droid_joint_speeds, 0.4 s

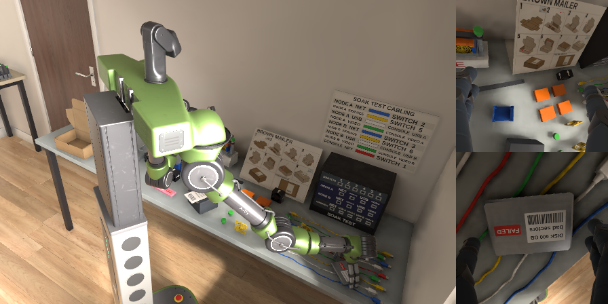R joints 25 38 46 40 -86 76, 661 -412 32, 8 -3 -100, -29 -96 0, 126, tips 0 -75 146, 12 74 146, -12 74 147. L joints 43 1 136 76 -103 89, 479 342 326, 74 -9 -67, 15 -95 29, 126, tips 0 75 146, 12 -73 147, -12 -74 147. Torso joints 663. Base. Camera -274 -902 1143, 46 71 -54, 86 -50 7

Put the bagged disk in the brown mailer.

[0.00, 0.01, -0.03, 0.00, 0.02, -0.01, 0.00, 0.000, 0.007, 0.000, 0.000, -0.005, 0.000, 0.000, -0.005, 0.000, 0.00, 0.00, 0.00, 0.00, 0.00, 0.00, 0.00, 0.000, 0.000, 0.000, 0.000, 0.000, 0.000, 0.000, 0.000, 0.000, 0.000, 0.000, 0.000, 0.000]
